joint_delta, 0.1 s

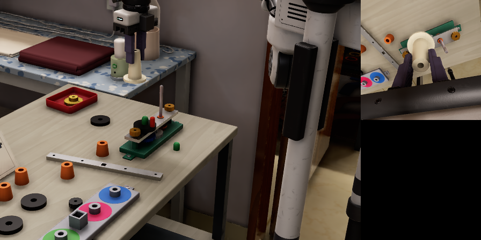R joints 50 102 -76 116 -73 97 62, 653 76 221, 1 0 -100, 12 -99 0, 27. Torso joints 623. Base. Camera -397 1015 716, 62 -66 -43, -71 -70 4

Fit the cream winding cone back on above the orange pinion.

R562499527533519515477474
